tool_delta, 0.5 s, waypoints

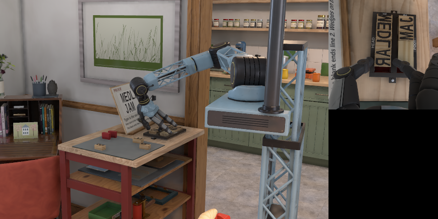R -50 573 2198, 27 88 40, 85 -2 -53, 52, tips 0 -39 176, 30 125 157, 0 37 178, -30 124 157. Base. Camera 616, 0 21 98, 100 -1 0

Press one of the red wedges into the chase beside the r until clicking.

R438477438500500500501t500500500i500500500m500499500r500500500 B500500500
